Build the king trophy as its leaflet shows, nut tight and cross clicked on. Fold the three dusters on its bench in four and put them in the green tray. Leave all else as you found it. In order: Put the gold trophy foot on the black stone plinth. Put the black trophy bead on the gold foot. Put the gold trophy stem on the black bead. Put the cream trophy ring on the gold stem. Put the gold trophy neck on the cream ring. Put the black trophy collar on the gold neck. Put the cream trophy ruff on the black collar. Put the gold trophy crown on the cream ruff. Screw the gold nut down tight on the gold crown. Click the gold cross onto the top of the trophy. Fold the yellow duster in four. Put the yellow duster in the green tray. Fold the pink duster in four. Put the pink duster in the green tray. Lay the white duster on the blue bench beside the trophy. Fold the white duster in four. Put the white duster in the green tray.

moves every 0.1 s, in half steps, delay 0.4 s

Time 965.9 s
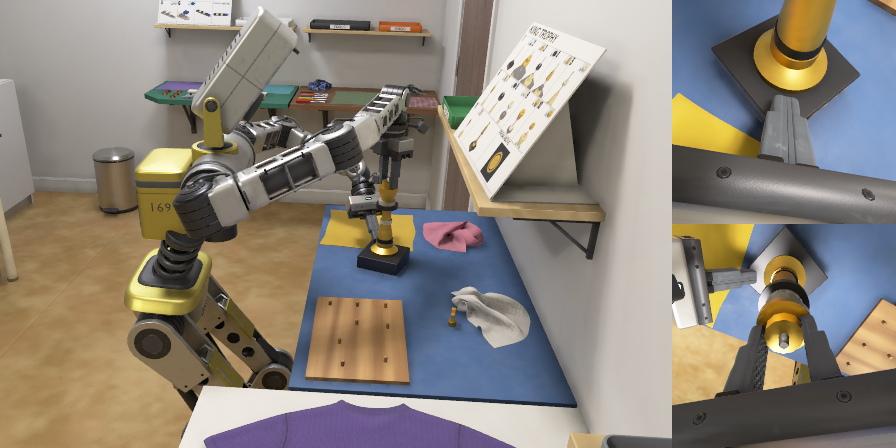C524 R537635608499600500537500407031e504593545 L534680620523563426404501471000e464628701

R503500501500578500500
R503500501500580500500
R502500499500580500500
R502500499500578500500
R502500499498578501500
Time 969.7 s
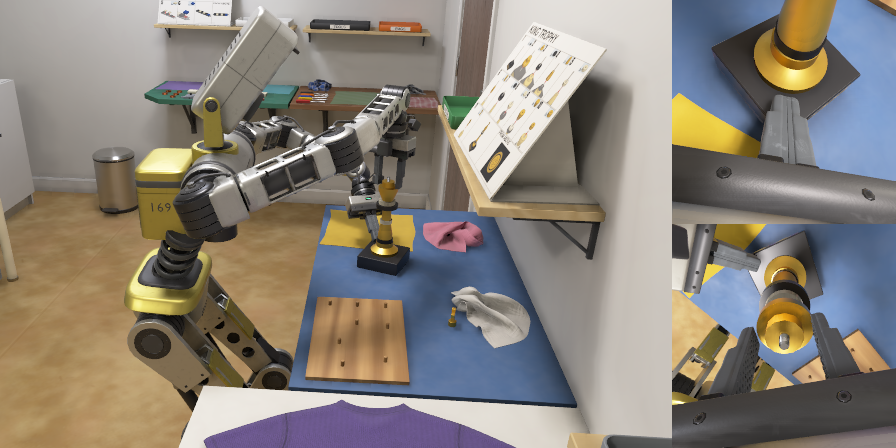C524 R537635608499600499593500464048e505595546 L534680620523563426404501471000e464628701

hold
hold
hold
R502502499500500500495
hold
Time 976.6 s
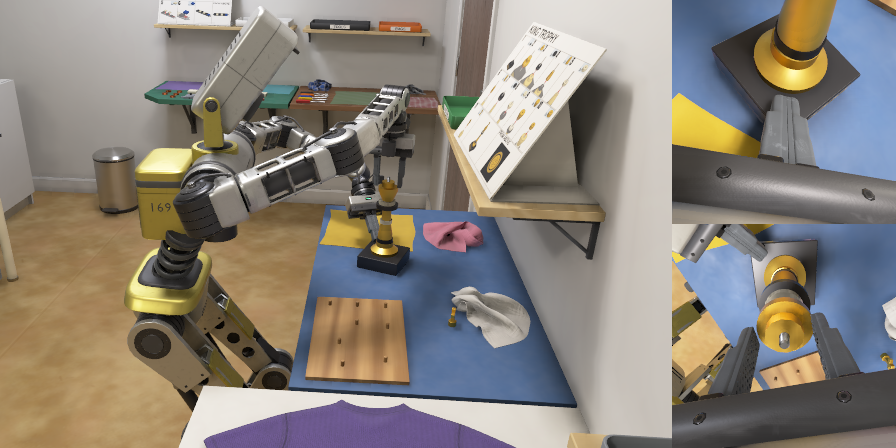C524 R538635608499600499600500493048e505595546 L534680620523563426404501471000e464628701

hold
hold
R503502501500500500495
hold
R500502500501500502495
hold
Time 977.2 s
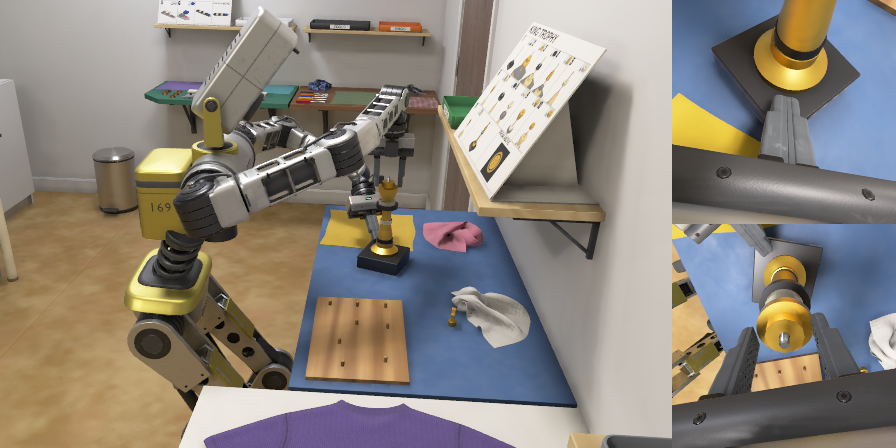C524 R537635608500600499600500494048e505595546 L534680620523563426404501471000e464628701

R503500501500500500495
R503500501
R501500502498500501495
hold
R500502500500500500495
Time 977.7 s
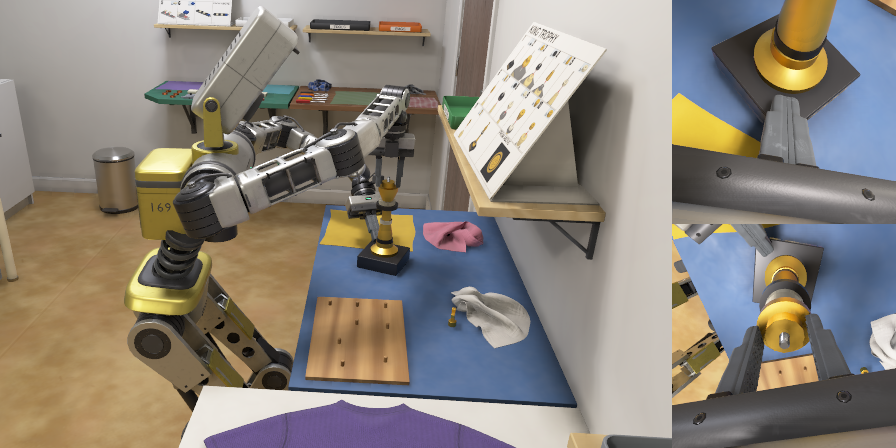C524 R537635608499600499600501495034e505595546 L534680620523563426404501471000e464628701

hold
R500502500500500500495
R500502500500500500504
hold
R503500501
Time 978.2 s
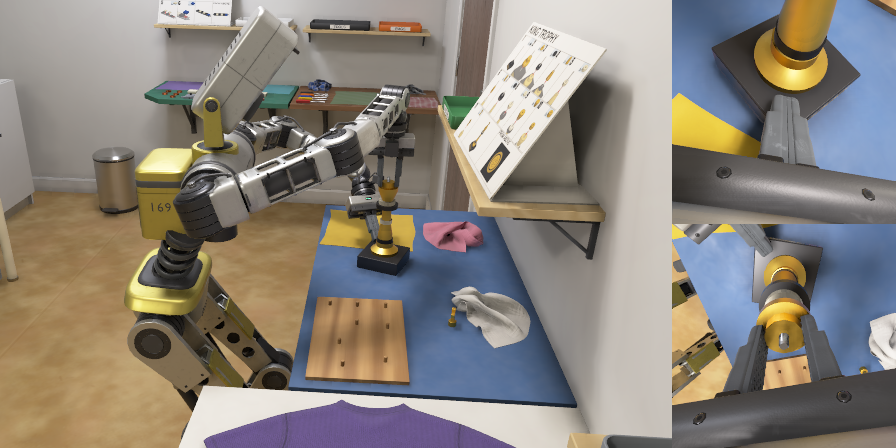C524 R538635608499600499600501494031e505595546 L534680620523563426404501471000e464628701

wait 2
R502500499500506500500
R502500499500534500500
R503500501500562500500
R503500501500576500500
R503500501500578500500
R500500500500578500500
R500500500500580500500
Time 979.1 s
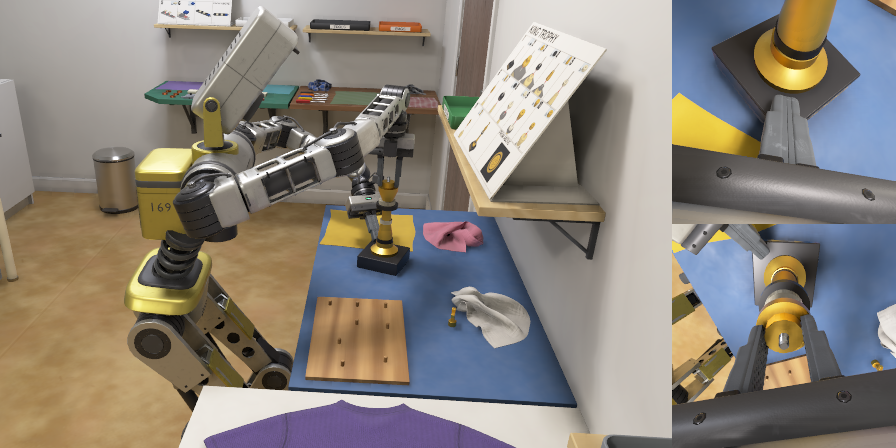C524 R538635608499600499593501464031e505595546 L534680620523563426404501471000e464628701

R500500500500580500500
R501500502500578500500
R503500501500578500500
R502500499500580500500
R500500500500580500500
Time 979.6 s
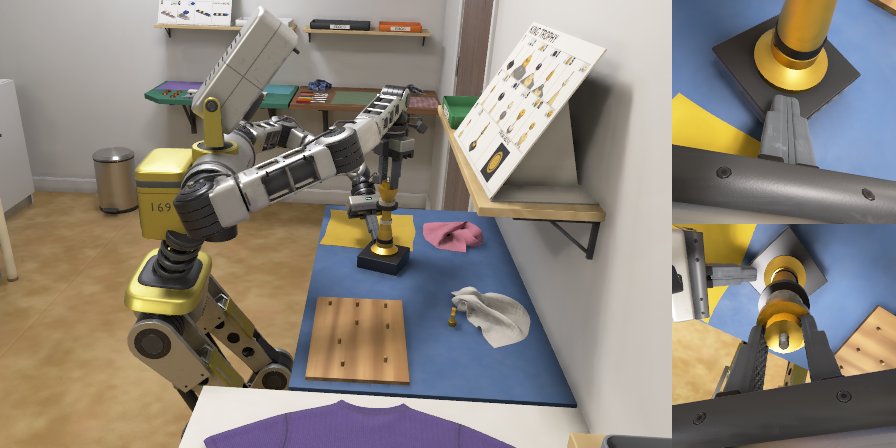C524 R538635608499600500543501410031e505594545 L534680620523563426404501471000e464628701

R500500500500578500500
R501500502500578500500
R501500502500580500500
R503500501500580500500
R503500501500578500500
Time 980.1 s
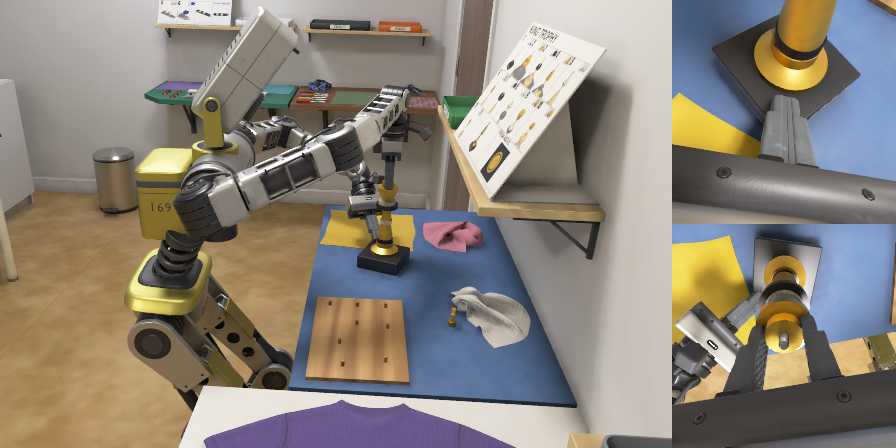C524 R538635608500600501471501404031e505593544 L534680620523563426404501471000e464628701

R500500500500578500500
R500500500500578500500
R501500502500578500500
R501500502500580500500
R501500502500574500500
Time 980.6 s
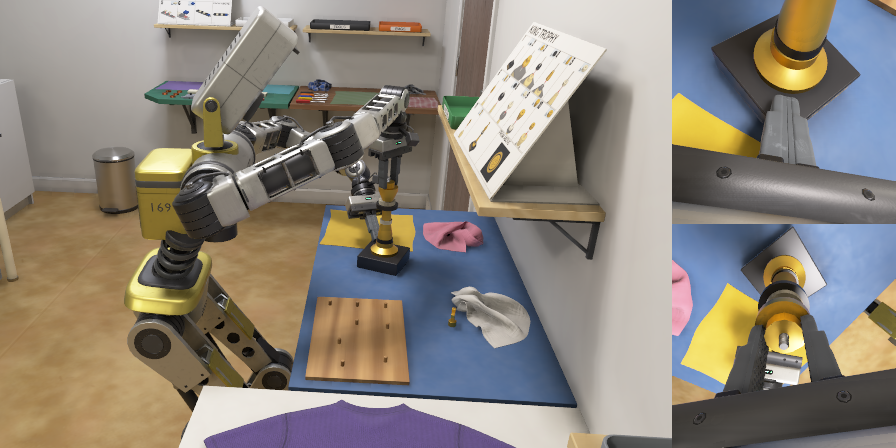C524 R538635608501600501417501444031e504591544 L534680620523563426404501471000e464628701

R501500502500546500500
hold
hold
hold
R501500502500500500517
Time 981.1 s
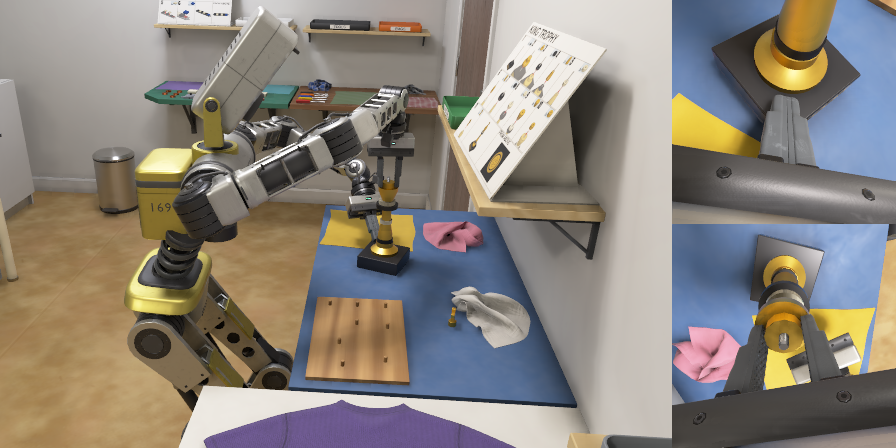C524 R538635608501600501400501505031e503589544 L534680620523563426404501471000e464628701

hold
hold
R502502499
hold
hold
hold
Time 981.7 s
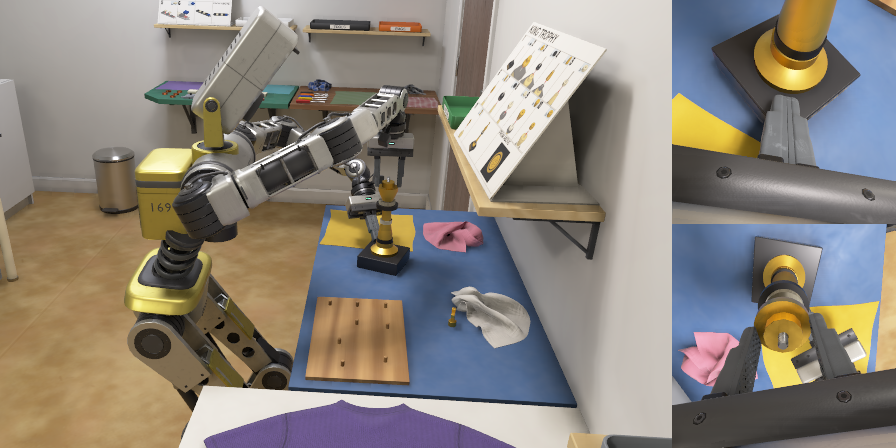C524 R537635608501600501400501506048e503589544 L534680620523563426404501471000e464628701

R502500499500474500500
R502500499500426500500
R503502501500392500500
R503502501500382500500
R501502502500382500500
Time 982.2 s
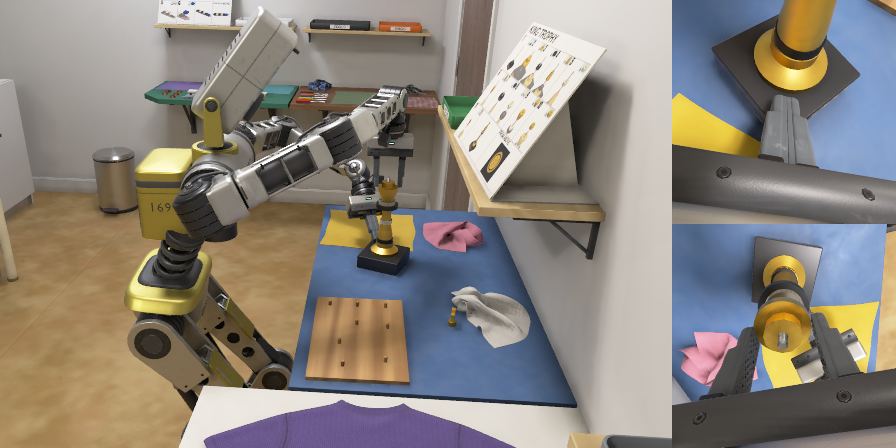C524 R537635608501600501401502490048e503589544 L534680620523563426404501471000e464628701

R501502502500382500500
R500502500500382500500
R500500500500380500500
R502500499500380500500
R503502501500382500500
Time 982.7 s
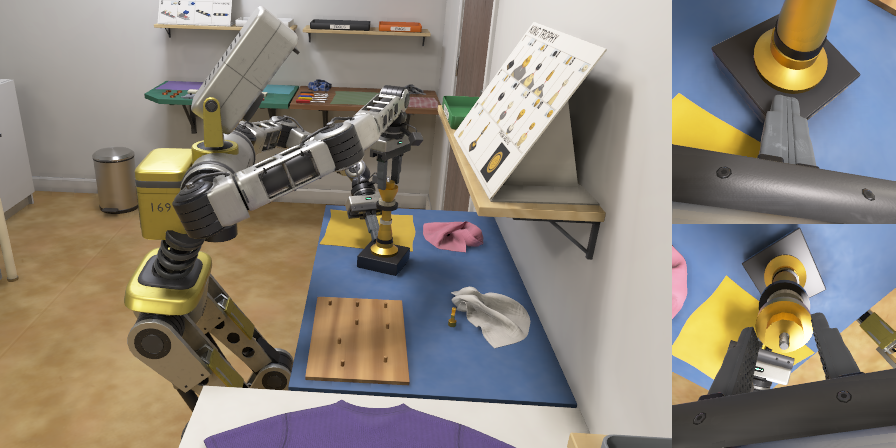C524 R537636608500600502464501407048e505592544 L534680620523563426404501471000e464628701

R502502499500382500500
R500500500500382500500
R500500500500382500500
R503502501500382500500
R503502501500408500500
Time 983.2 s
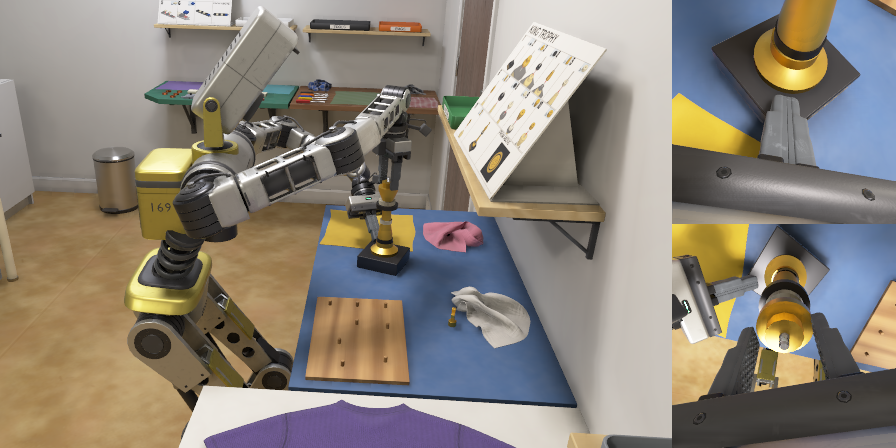C524 R537635608499600500569501427048e505595545 L534680620523563426404501471000e464628701

R503502501500454500500
hold
R500500500
hold
hold
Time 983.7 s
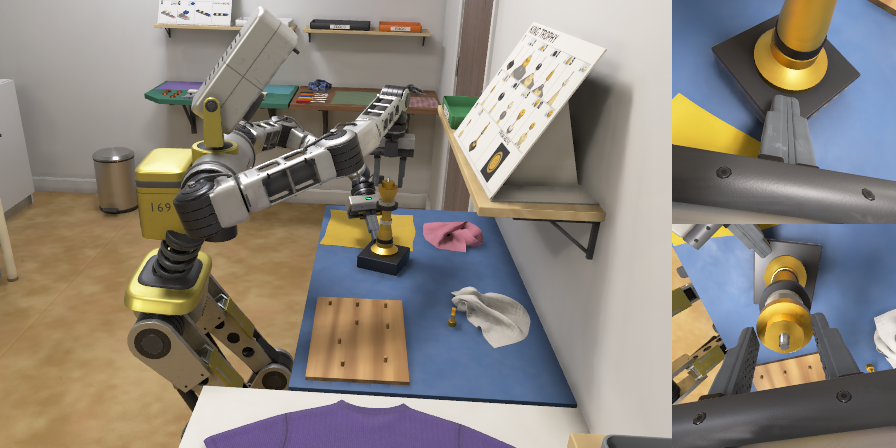C524 R538636608499600499600501494048e505596546 L534680620523563426404501471000e464628701

hold
R502502499500500500495
hold
R503502501500500500495
hold
R501500502500500500495
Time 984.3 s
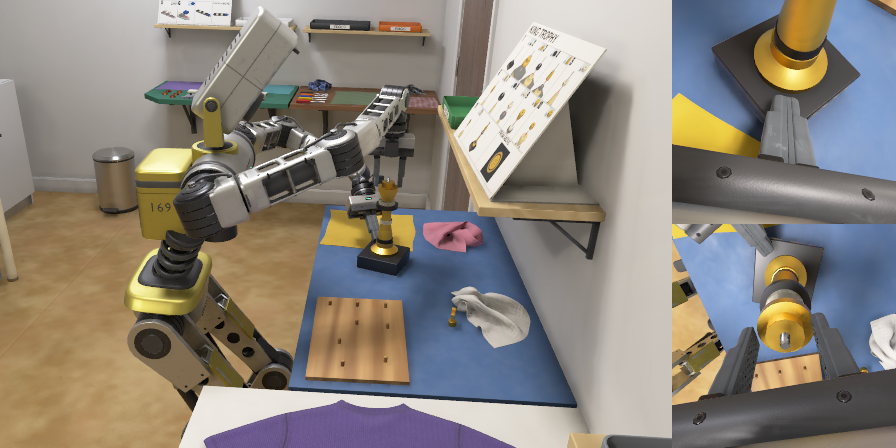C524 R537635608499600499600501495044e505596546 L534680620523563426404501471000e464628701

hold
R500500500501500502495
R502502499
R500502500498500501495
hold
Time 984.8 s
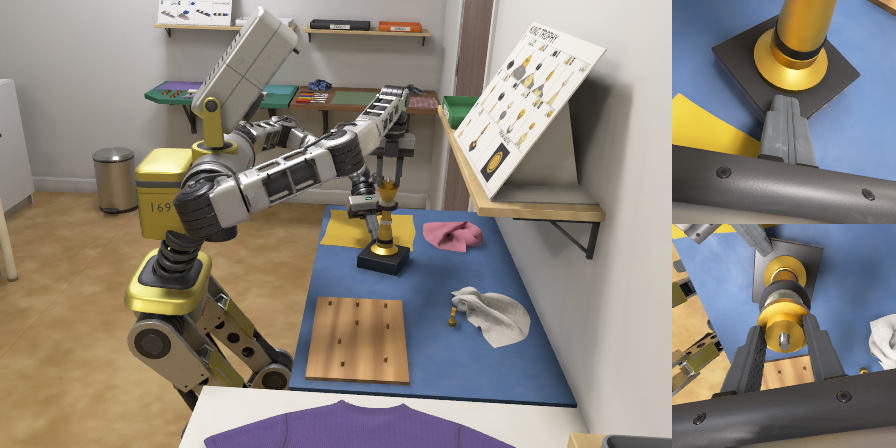C524 R538635608499600499600500495031e505596546 L534680620523563426404501471000e464628701

R500502500500500500495
R500502500500500500504
hold
R503502501
hold
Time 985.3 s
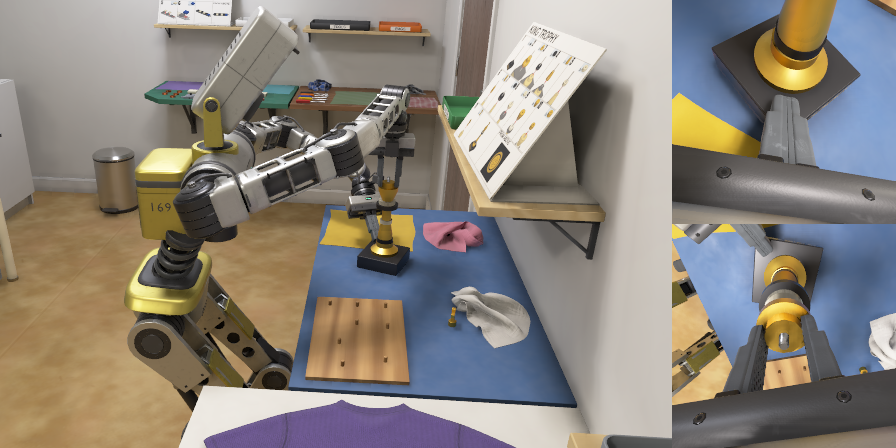C524 R538635608499600499600501495031e505596546 L534680620523563426404501471000e464628701

hold
R502502499500506500500
R502502499500534500500
R503502501500564500500
R503502501500576500500
R503502501500578500500
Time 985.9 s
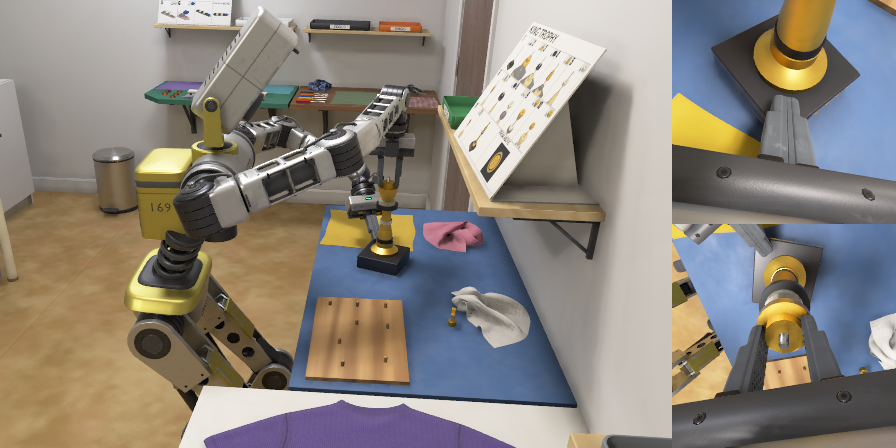C524 R538635608499600499600501494031e505596546 L534680620523563426404501471000e464628701

R503500501500580500500
R502500499500580500500
R502500499500580500500
R502500499500580500500
R503500501500580500500
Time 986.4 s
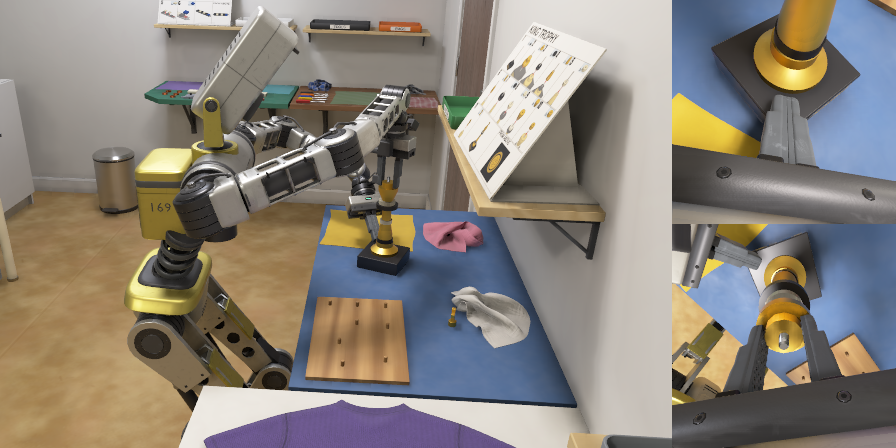C524 R538635608499600500573501432031e505595546 L534680620523563426404501471000e464628701

R503500501500580500500
R502500499500568500500
R500502500501548502504
R501502502501534502500
R503502501500528500500
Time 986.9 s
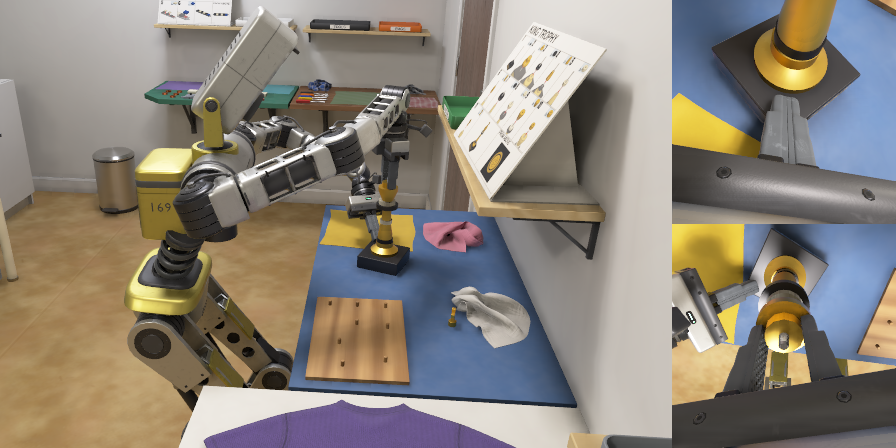C524 R538635608500600501508501400032e505594545 L534680620523563426404501471000e464628701

R503502501500530500500
R500502500500548500500
R500502500500568500500
R503500501500578500500
R502500499500580500500
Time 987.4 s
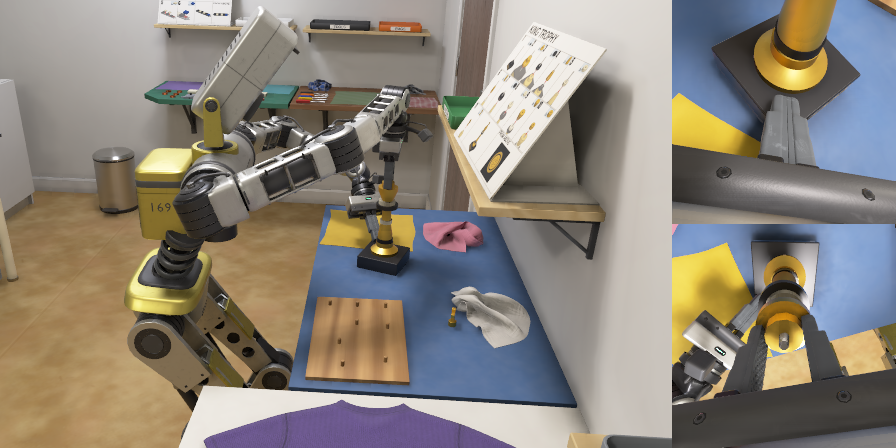C524 R538635608500600501476501403031e505593545 L534680620523563426404501471000e464628701

R503500501500580500500
R503500501500580500500
R503500501500580500500
R502502499500468500500
hold
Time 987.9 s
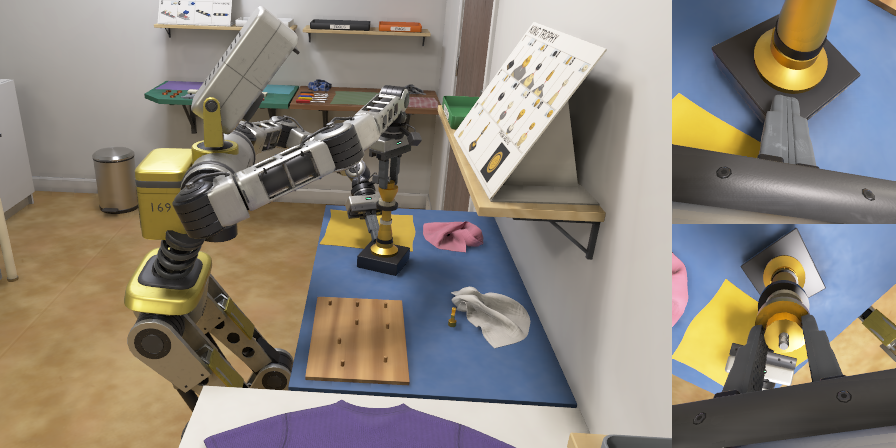C524 R538635608501600501418501443032e504591544 L534680620523563426404501471000e464628701

hold
R501502502
hold
R503502501500500500516
hold
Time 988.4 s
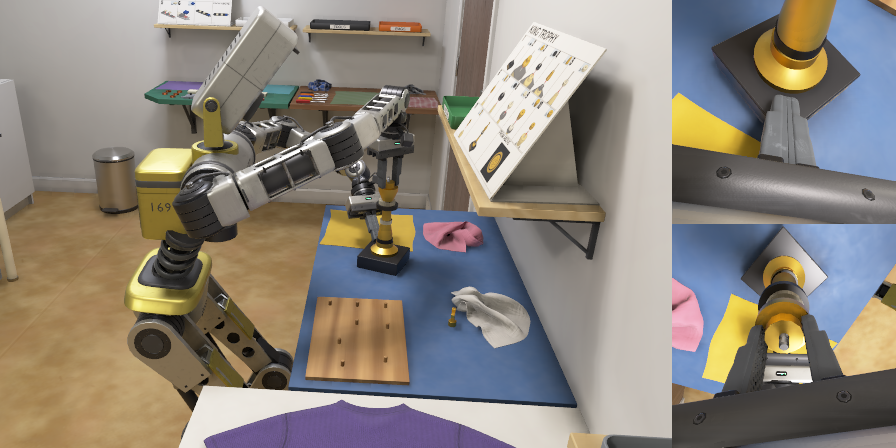C524 R538635608500600501417501445031e504591544 L534680620523563426404501471000e464628701

hold
R500500500
hold
hold
hold
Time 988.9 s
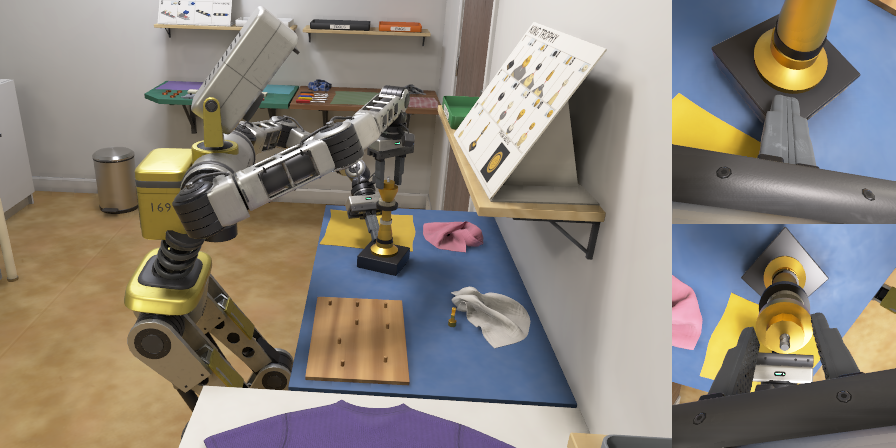C524 R538636608501600501417501444047e504591544 L534680620523563426404501471000e464628701

R503502501500480500500
R503502501500442500500
R501502502500416500500
R500500500500408500500
R500500500500428500500
R501502502500466500500
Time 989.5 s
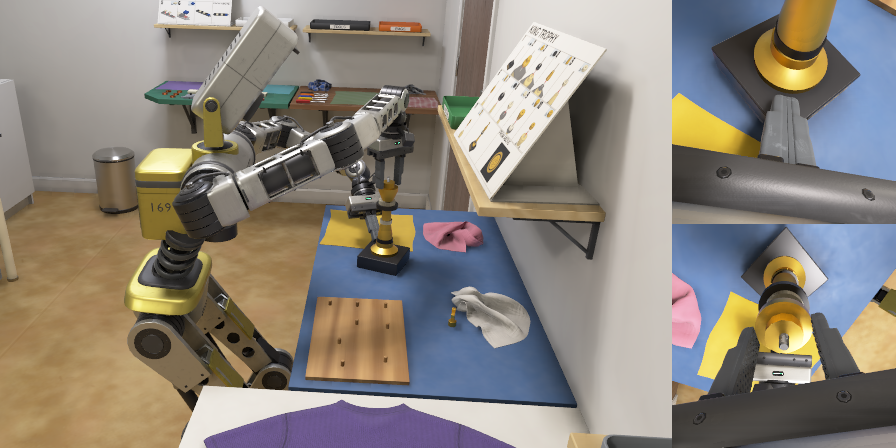C524 R538635608501600501424501435047e504592544 L534680620523563426404501471000e464628701

R503502501
hold
hold
hold
R500500500500500500460
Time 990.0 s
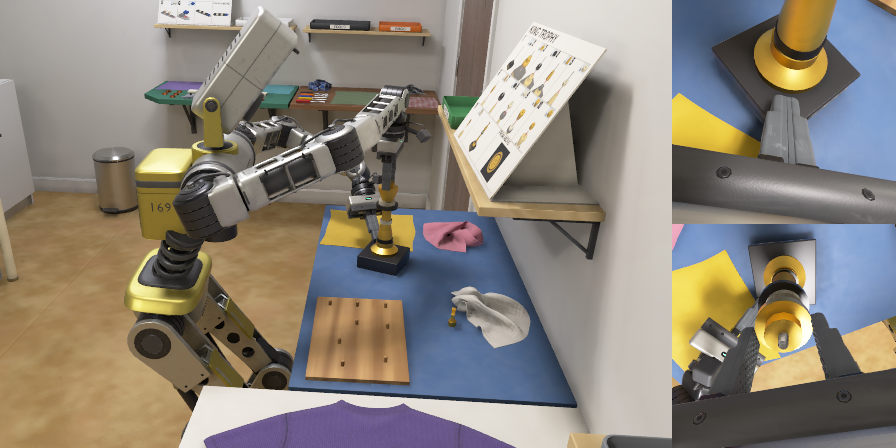C524 R537636608500600501473501404047e505593544 L534680620523563426404501471000e464628701

R500500500500500500460
R503500501500500500460
R503502501500500500490
R503502501500500500490
R503502501500500500490
hold
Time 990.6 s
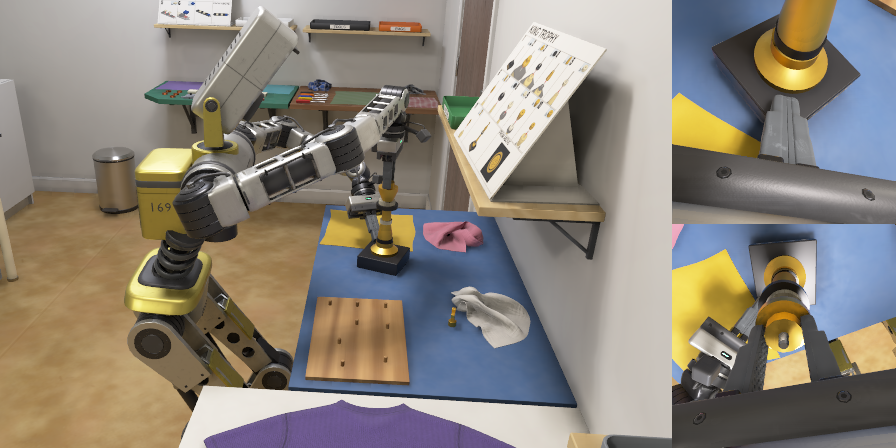C524 R537635608500600501472501404030e505593544 L534680620523563426404501471000e464628701

hold
R502502499
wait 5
R502502499499506503500
R501502502501514502500
R501500502500522500500
R503500501500522500500
R503500501500516500500
R502500499500512500500
R500500500500510500500
R503500501500510500500
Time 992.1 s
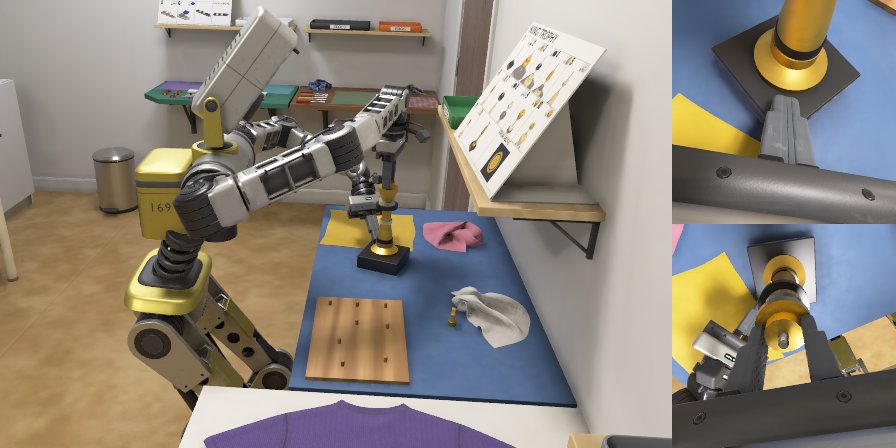C524 R537635608500600501463501407030e505593545 L534680620523563426404501471000e464628701

R503500501500510500500
R503500501500512500500
R502500499500512500500
R500500500500510500500
R501502502500496500500
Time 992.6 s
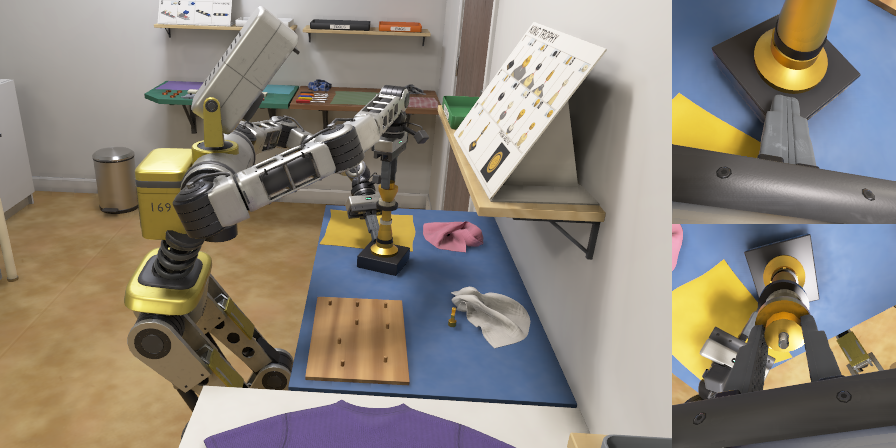C524 R537635608500600501456501410030e505593545 L534680620523563426404501471000e464628701

hold
hold
hold
hold
R503502501500500500517
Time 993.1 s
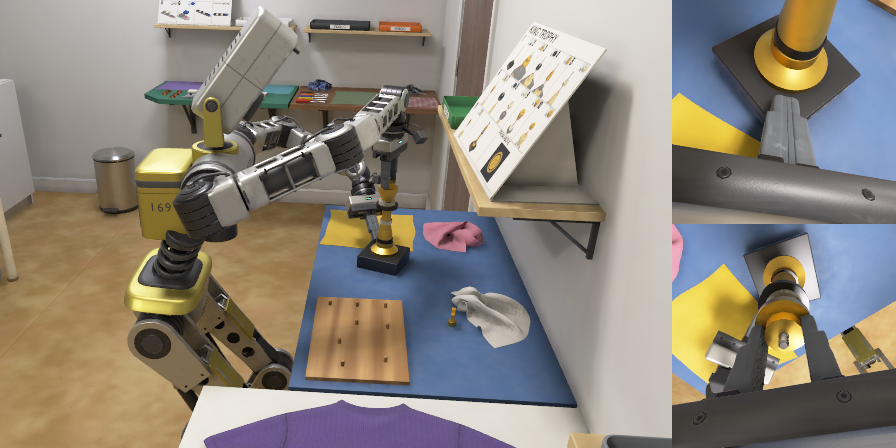C524 R537635608500600501454501411031e505593545 L534680620523563426404501471000e464628701

hold
R502500499
hold
hold
hold
R501486502
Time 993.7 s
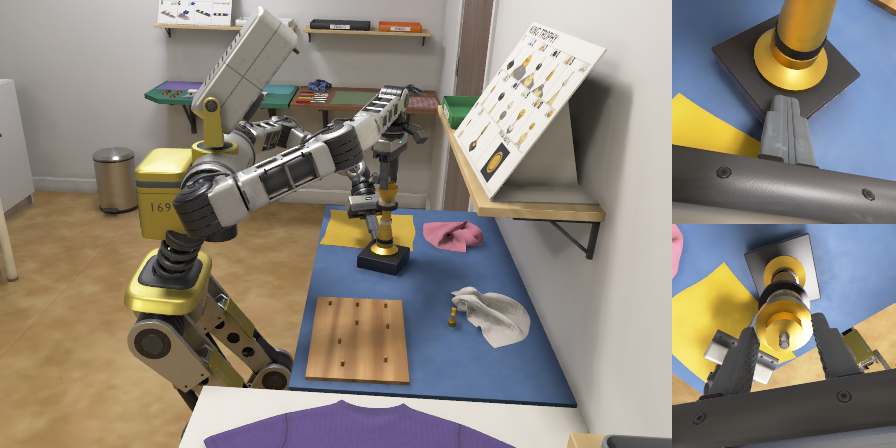C524 R537636608500600501454501411047e505593545 L534680620523563426404501471000e464628701

R501468502
R500462500
R502466499
R503480501
R501494502
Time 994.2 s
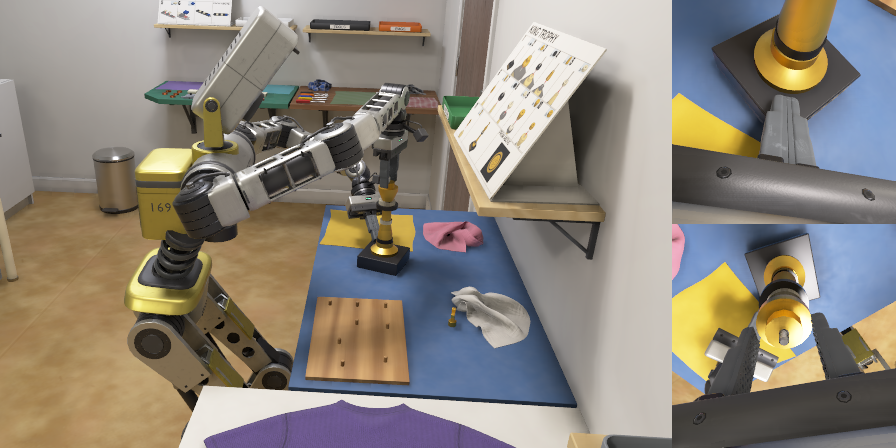C524 R537632608500600501454501411047e504591545 L534680620523563426404501471000e464628701

hold
hold
hold
hold
R501500485499492498500
R502500468499482496500
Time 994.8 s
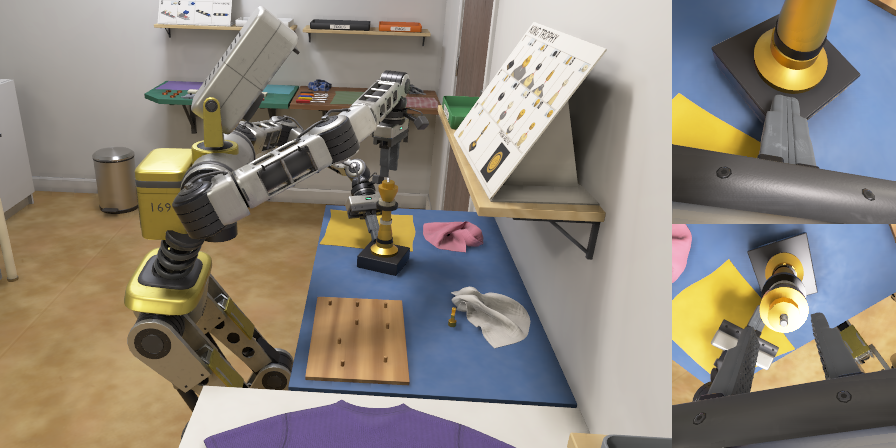C524 R537627608500600501454501411047e502589547 L534680620523563426404501471000e464628701

R503498451498474494500
R502498441498470492497
R500498435498468492500
R500500435498468492500
R503502438498468492500
R504504440499468492500
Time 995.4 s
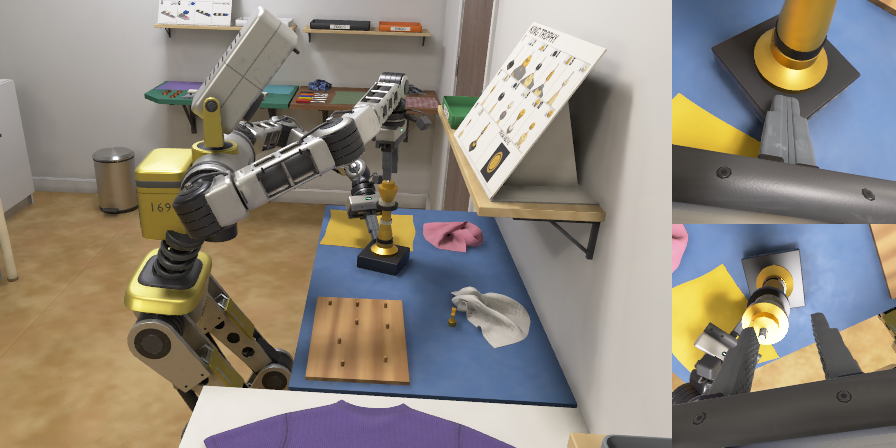C524 R537626596506600500473501404044e505587534 L534680620523563426404501471000e464628701

R506510441501468489500
R507514443501468489497
R510520446501468491500
R511524448503468491500
R511528450505468488500
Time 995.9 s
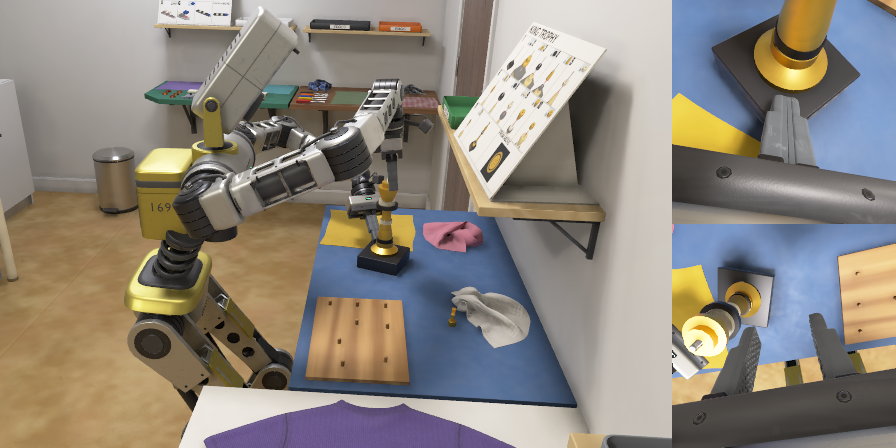C524 R538627581514599502501502400044e506587513 L534680620523563426404501471000e464628701

R512530452505468488500
R512530454505468490500
R512532454507470489497
R514532453507470489500
R514530453505468490500
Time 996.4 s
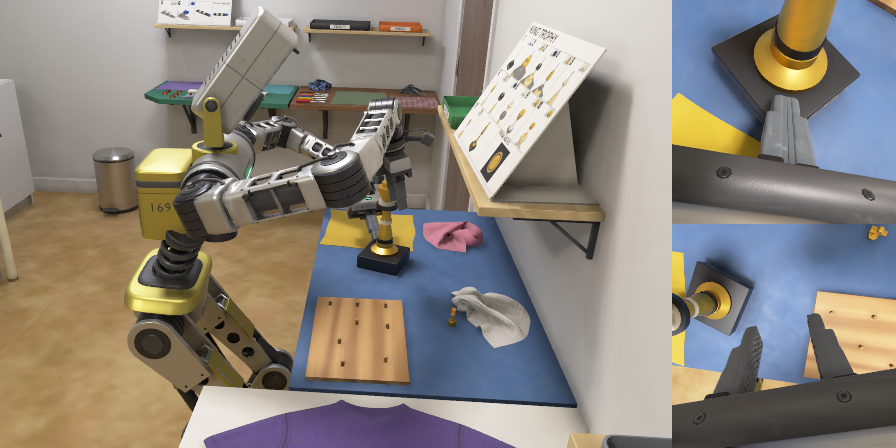C524 R540634566523597511532503405041e504594494 L534680620523563426404501471000e464628701

R512530454505468488500
R512532454506470487500
R514534453507470489500
R517536455505468490500
R524540457506466492497
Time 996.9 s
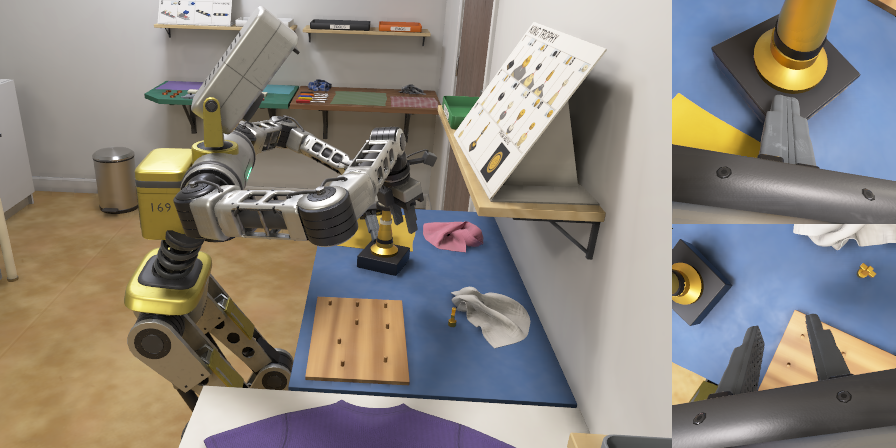C524 R544642554528593524559503419038e497604477 L534680620523563426404501471000e464628701

R531544458506468494500
R540550460504468494500
R547554464503468495500
R554556466503468497500
R556556471504470499500
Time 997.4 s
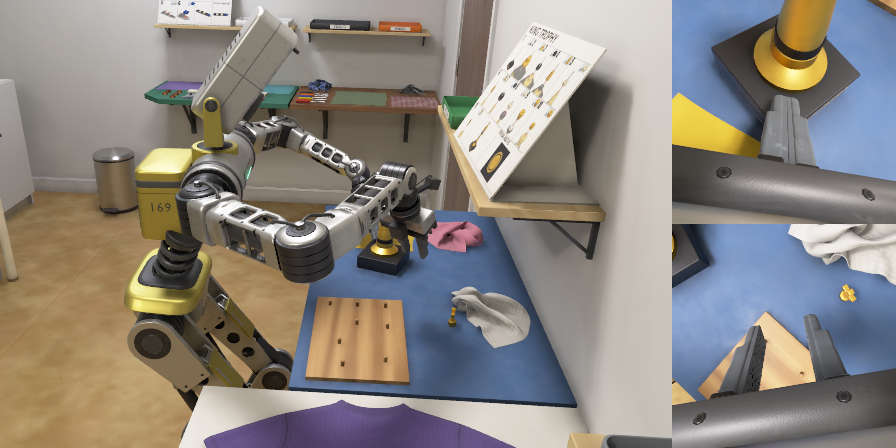C524 R550654540526588539582501443035e489614466 L534680620523563426404501471000e464628701

R553552481501476497497
R549544490499482498500
R540532502
R531522511
R518510509
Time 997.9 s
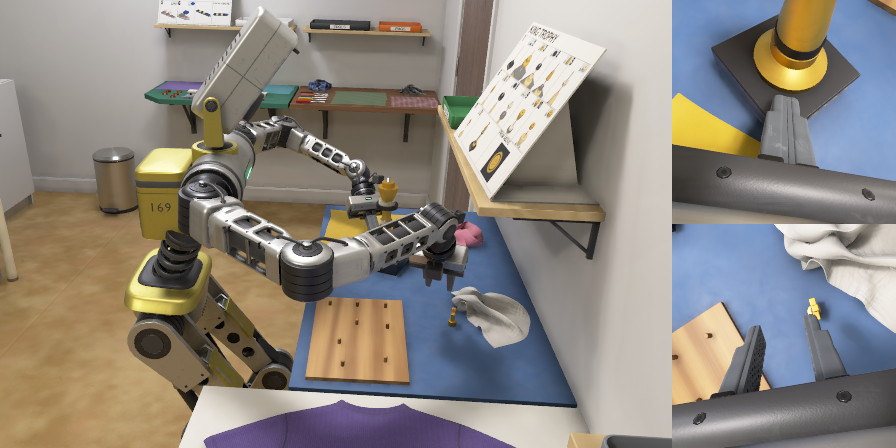C524 R563667533517587547594501465032e492623469 L534680620523563426404501471000e464628701

hold
R502500499
hold
hold
hold
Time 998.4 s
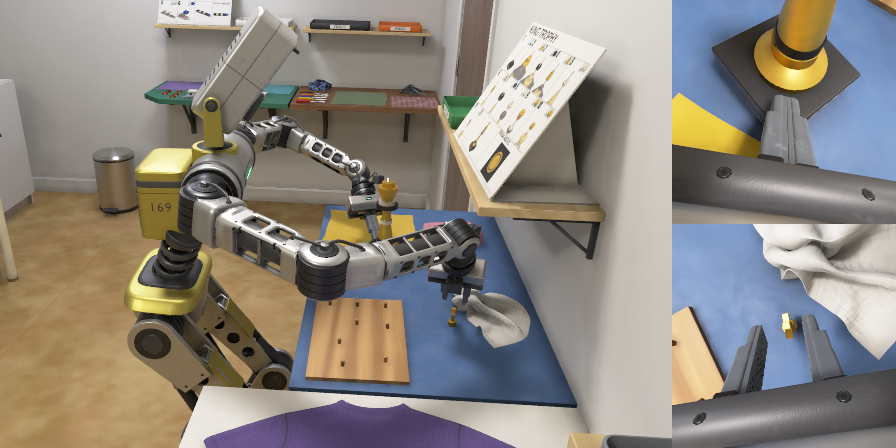C524 R570672534515587547595500469032e497625475 L534680620523563426404501471000e464628701

R503504501
R503508503
R502510506500498500497
R502510508
R502512508
R502512506
R501512504
R502510506e503498503
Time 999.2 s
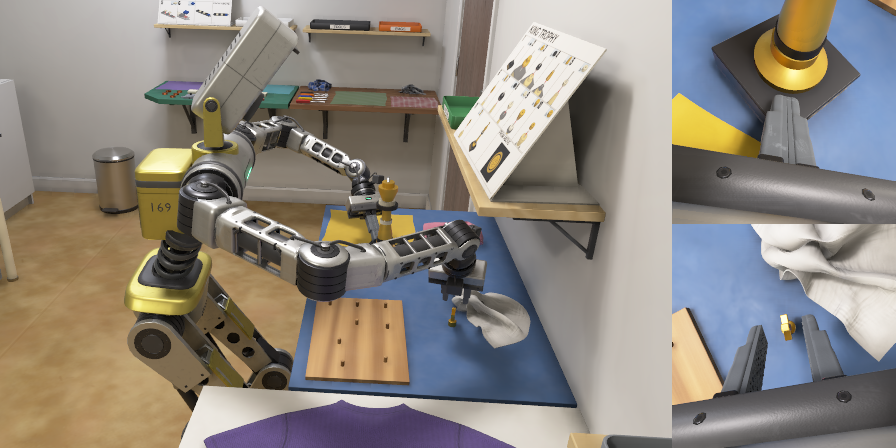C524 R570674535515587547595500470029e498626476 L534680620523563426404501471000e464628701

R504510505e501496502
R504510505500502500497
R501512504
R501514504
R501512504
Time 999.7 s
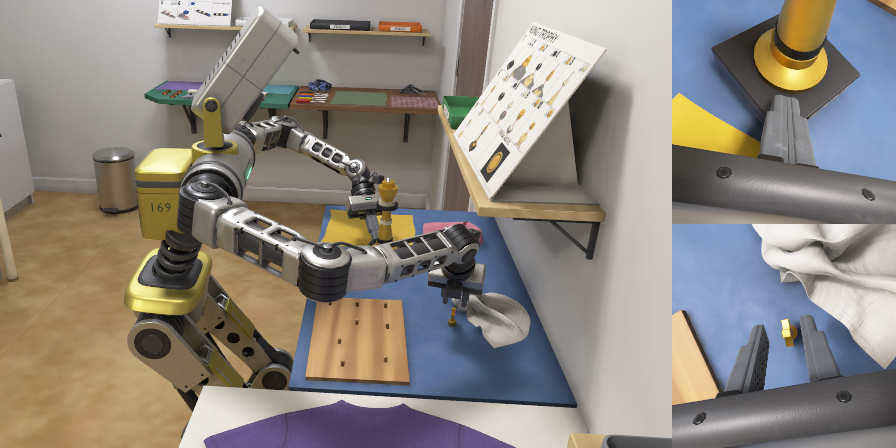C524 R570676536515587547595500470029e498626477 L534680620523563426404501471000e464628701

R501512504
R503512501
R502514499
R500512500
R500512500
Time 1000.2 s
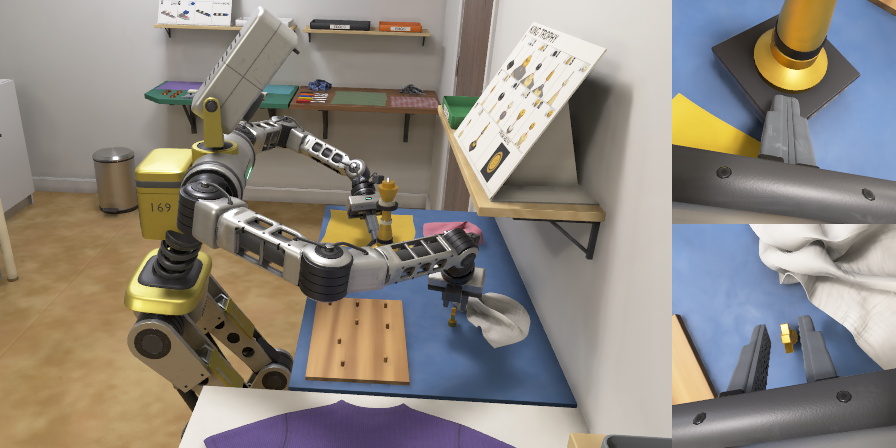C524 R570679537515587547595500469026e498627477 L534680620523563426404501471000e464628701

R500512500
R502514499
R503512501
R501512502
R500512500
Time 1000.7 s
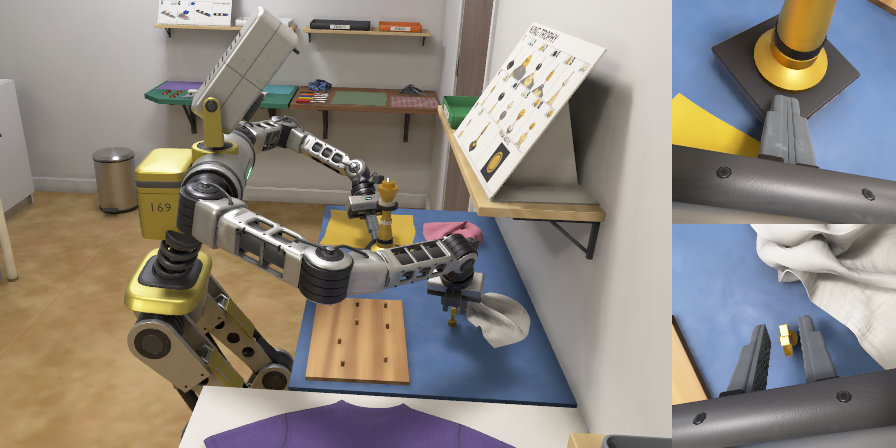C524 R570682537515587547595500469026e498629478 L534680620523563426404501471000e464628701

R502510499
R502508499
hold
hold
hold
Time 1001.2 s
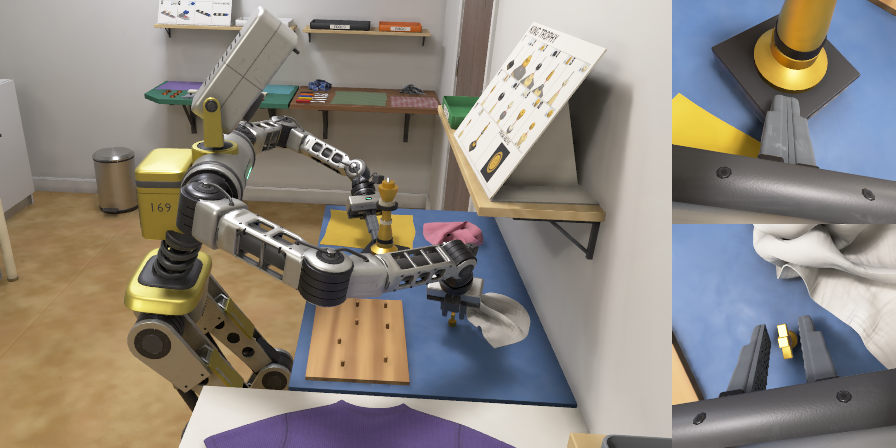C524 R571685537515587547595500469026e498630478 L534680620523563426404501471000e464628701

R500500500500500500474
hold
hold
R503502501
hold
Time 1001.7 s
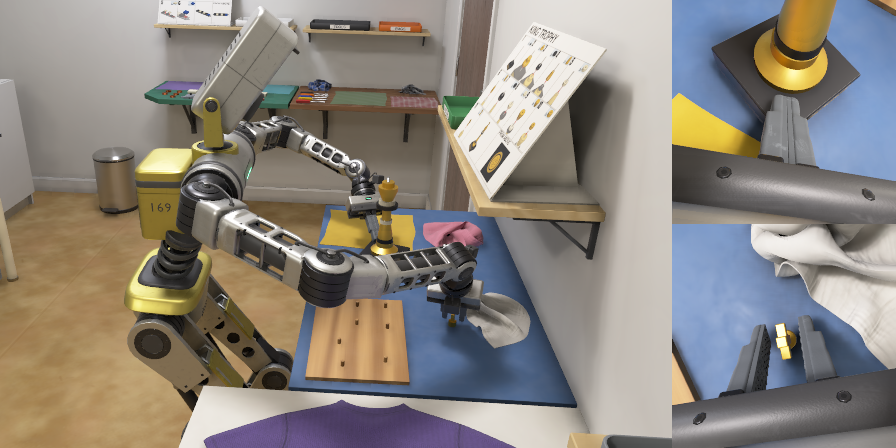C524 R570686537515587547595500469008e498630478 L534680620523563426404501471000e464628701

hold
R495480497
R486458496
R469440495
R451432499
R437434501
R429442508
